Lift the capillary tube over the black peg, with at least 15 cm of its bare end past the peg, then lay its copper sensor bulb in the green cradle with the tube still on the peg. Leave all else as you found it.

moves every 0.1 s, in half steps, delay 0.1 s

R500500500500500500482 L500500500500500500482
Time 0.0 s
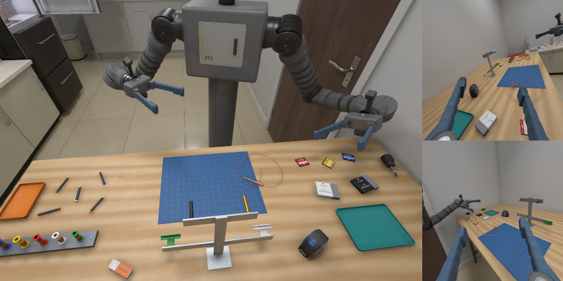C544 R463600395586508449449495414124e399641497 L594615362417508445453542578124e624638473

R526510485508496510500 L478508507514502493500
R565524459521492525462e447472396 L444522520533504481462
R596538439532490540500e445462332 L417534531549506474500
R603546433535490547500e464454297 L408540537555504473500
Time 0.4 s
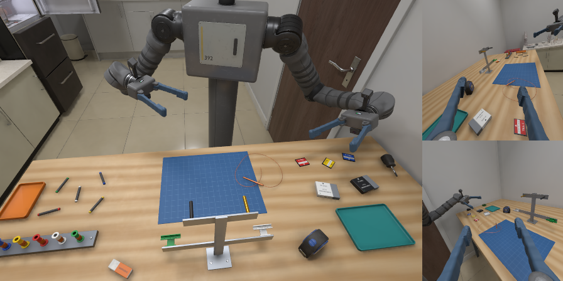C544 R470603390586519453452497412092e395639491 L588618364417520448457535583117e626636474

R603552435536492551480e487442284 L405542538555502475461
R603558435534492557500e511426277 L403544538552500477500
R605562435534494561478e538412275 L401546537550498478478
R605568435533496565500e567400281 L401548537547496482500
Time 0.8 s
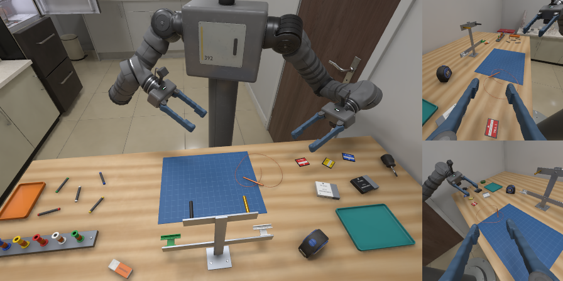C544 R489612379577554466458503409061e392630454 L571625371422548461461512591061e634628473

R604572437532498567479 L401550537542494485479
R601574441530498568500 L404552536540494488500e507498440
R597574444528500568491e630366339 L407550532534494493492
R589574448526504567500e641360364 L411548531530494496500
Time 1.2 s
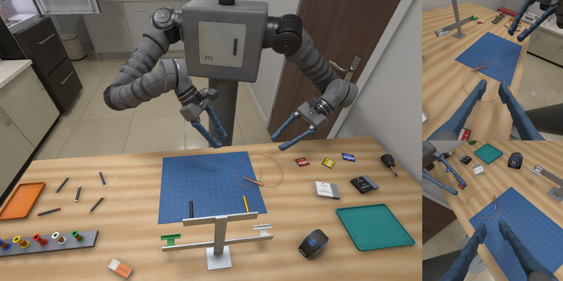C544 R507625368550585482459505409026e406612417 L553634377428564473459492591026e639625463

R578570452524506565500 L416546528525494497500
R571566458521506560500e667390423 L423542526523494499500
R556554468516506549500e648412451 L438536519516494502500
R535532481508504528500 L462522512510496502500
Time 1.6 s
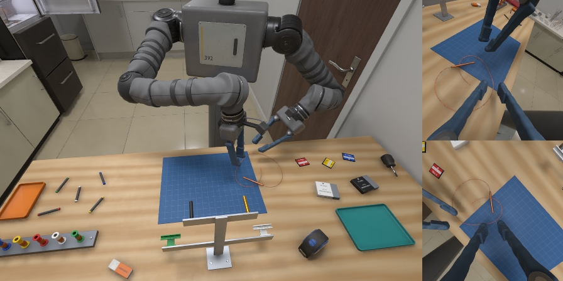C544 R522639358510599497455502411024e440585394 L537643382430569481455478586025e635630453

hold
R502502498500502502500
hold
hold
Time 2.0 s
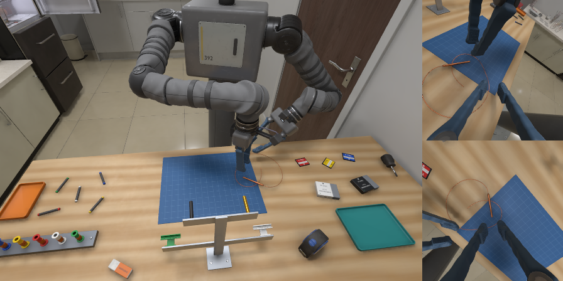C544 R524640357505600498453500412024e445583393 L535644383430569482454476585025e633631452

hold
R502500500 L489526495500496500492
L481548492500492500489
L479556493
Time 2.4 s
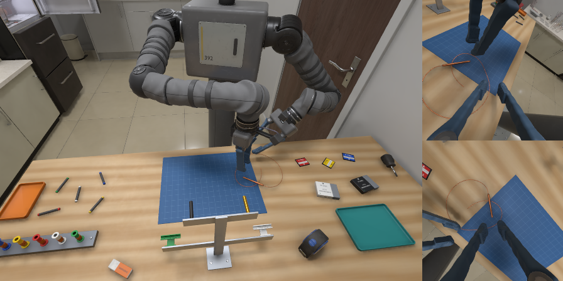C544 R524640358505600497453500412024e445583393 L534647383430569481453476585025e633631453

L487544495
L495514497500498500476
L498484498
L501464496
